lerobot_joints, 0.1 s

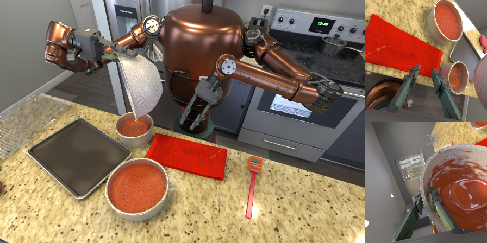R joints 36 55 -2 104 -46 72 42, 473 -156 393, 2 99 -12, -1 -12 -99, 18. L joints 67 59 -50 133 -112 78 93, 447 54 136, 44 -36 -83, 2 -91 41, 37. Torso joints 424. Camera 1029 175 712, -70 -18 -70, -28 96 4
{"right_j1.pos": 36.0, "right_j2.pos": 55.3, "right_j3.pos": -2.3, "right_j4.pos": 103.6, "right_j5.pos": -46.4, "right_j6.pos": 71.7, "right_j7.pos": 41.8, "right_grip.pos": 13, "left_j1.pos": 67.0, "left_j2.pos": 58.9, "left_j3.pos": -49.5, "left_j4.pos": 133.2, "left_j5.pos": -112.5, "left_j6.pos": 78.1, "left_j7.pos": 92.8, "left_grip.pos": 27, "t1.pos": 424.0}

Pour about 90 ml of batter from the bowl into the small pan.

{"right_j1.pos": 34.5, "right_j2.pos": 51.5, "right_j3.pos": -1.6, "right_j4.pos": 96.1, "right_j5.pos": -39.9, "right_j6.pos": 73.8, "right_j7.pos": 41.0, "right_grip.pos": 0, "left_j1.pos": 67.0, "left_j2.pos": 58.9, "left_j3.pos": -49.5, "left_j4.pos": 133.3, "left_j5.pos": -112.5, "left_j6.pos": 78.1, "left_j7.pos": 92.8, "left_grip.pos": 27, "t1.pos": 424.1}
